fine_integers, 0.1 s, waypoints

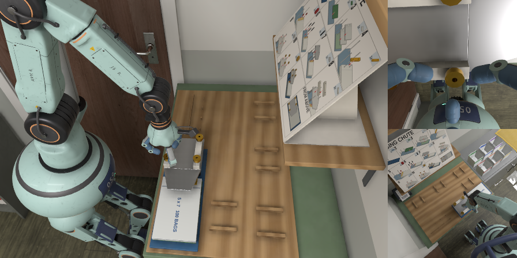R 288 3 120, 0 0 -100, -54 -84 0, 46, tips 0 -32 133, 26 16 133, -27 16 133. Base. Camera 482 -574 932, -12 64 -76, 99 11 -6
28848,322,12026,-30149,8773,-23,4650,0,-3191,13345,2630,1611,13330,-2666,1580,13348,0,0,0

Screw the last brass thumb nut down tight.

30678,2222,17461,-30155,8771,13,4877,0,-3272,13343,2866,1645,13397,-2825,1643,13396,58,-13,-2
